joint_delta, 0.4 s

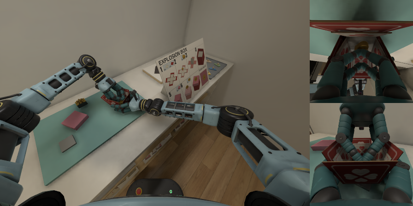R joints 67 14 -95 81 -108 -3 -92, 524 193 847, 34 92 -17, 94 -35 0, 103, tips 18 -57 133, 19 62 132, -19 52 134, -19 -51 134. L joints 77 45 -73 71 -66 91 5, 527 192 863, -20 -54 -82, 94 -34 0, 0, tips 19 4 129, 19 -5 130, -19 -4 130, -19 5 130. Torso joints 583. Base. Camera 130 0 1281, 66 0 -75, 0 -100 0

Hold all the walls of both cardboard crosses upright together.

R499498500499491501507497t500501500i500497501m500500500r500501500 L520499507497508523510500t500475483i500537470m500536470r500464470 B500500500
